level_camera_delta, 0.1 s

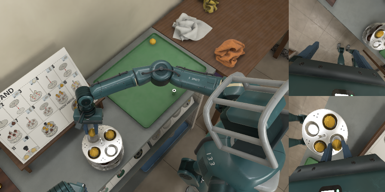R -230 1119 500, 0 97 -25, -100 -1 -1, 30. L -225 989 163, 0 100 0, 28 0 96, 110. Base. Camera 1292, -1 86 52, 100 1 0

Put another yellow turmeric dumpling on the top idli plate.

R499509494500500501499 L500500501 B500500500
